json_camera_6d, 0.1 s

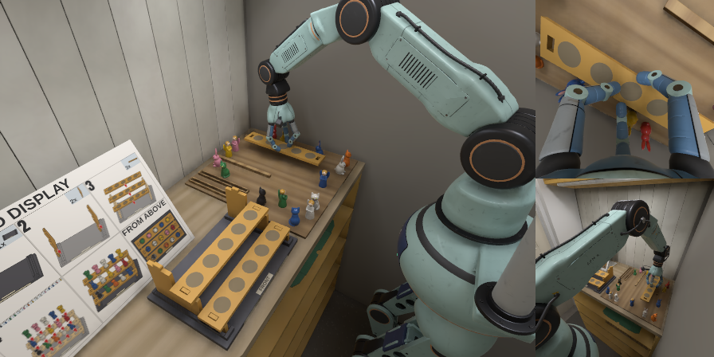R 61 -120 1068, 17 83 53, -81 -18 55, 37, tips 0 -15 143, 30 10 147, -31 11 147. Base. Camera 643, 0 -78 -62
{"arm": {"position": [0.061, -0.120, 1.068], "rotation": [-0.556, 0.524, -0.645, -0.814, -0.184, 0.552], "gripper": 0.037, "thumb": [0.000, -0.015, 0.143], "index": [0.030, 0.010, 0.147], "middle": [-0.031, 0.011, 0.147]}, "base": [0.000, 0.000, 0.000]}

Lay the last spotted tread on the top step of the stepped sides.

{"arm": {"position": [0.061, -0.163, 1.033], "rotation": [-0.556, 0.523, -0.646, -0.813, -0.182, 0.553], "gripper": 0.022, "thumb": [0.000, -0.015, 0.143], "index": [0.012, 0.007, 0.140], "middle": [-0.013, 0.008, 0.141]}, "base": [0.000, 0.000, 0.000]}
